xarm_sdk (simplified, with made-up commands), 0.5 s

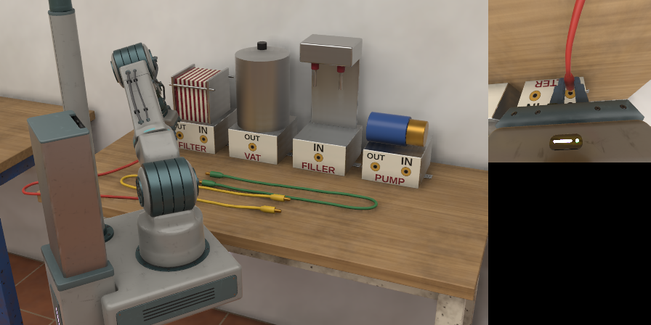R 317 684 61, 36 27 -89, -61 79 -1, 17. Base. Camera -342 -1185 898, 40 81 -43, 89 -46 -3
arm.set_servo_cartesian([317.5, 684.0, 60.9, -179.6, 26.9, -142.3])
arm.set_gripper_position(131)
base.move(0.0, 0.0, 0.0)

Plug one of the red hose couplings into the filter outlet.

arm.set_servo_cartesian([335.9, 695.9, 57.5, -179.6, 26.9, -142.3])
arm.set_gripper_position(0)
base.move(-0.1, 0.0, 0.0)
